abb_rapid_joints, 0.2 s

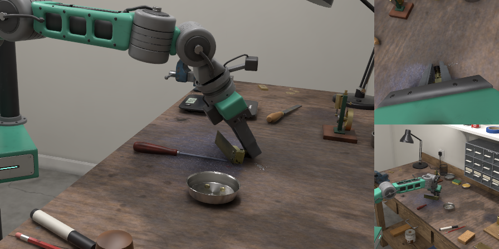R joints -37 42 20 38 -36 48 -5, 550 551 25, 9 55 -83, 97 -23 -5, 20. Torso joints 420. Camera 1207 6 338, -82 48 -31, 49 87 6
MoveAbsJ [-36.8,42.2,19.6,38.1,-35.9,48.4,-5.2], vmax, fine, tool0;
g_MoveTo 20.2;
Set_torso [419.7];

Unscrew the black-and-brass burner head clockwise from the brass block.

MoveAbsJ [-34.0,54.3,9.0,32.5,-49.3,51.9,8.4], vmax, fine, tool0;
g_MoveTo 0.2;
